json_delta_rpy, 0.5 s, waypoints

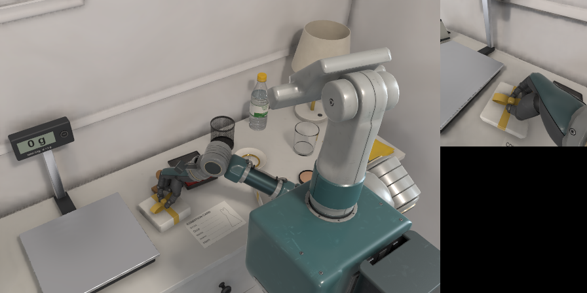R 542 58 50, -8 44 -89, 99 16 -1, 4, tips 15 32 124, 16 58 126, 6 45 63, -10 43 56, -22 42 51. Camera -225 409 965, 62 -44 -65, -56 -83 2

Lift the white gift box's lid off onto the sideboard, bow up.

{"arm": {"position": {"x": -0.6, "y": -1.0, "z": -4.8}, "rotation": {"roll": -0.5, "pitch": 0.0, "yaw": -0.3}, "grip": 0.00, "thumb": {"thumb_x": 1.0, "thumb_y": 10.3, "thumb_z": -2.9}, "index": {"index_x": 1.9, "index_y": -10.1, "index_z": -3.0}, "middle": {"middle_x": -0.1, "middle_y": 0.0, "middle_z": -0.1}, "ring": {"ring_x": -0.1, "ring_y": 0.2, "ring_z": -0.2}, "little": {"little_x": 0.4, "little_y": 0.0, "little_z": 0.1}}}
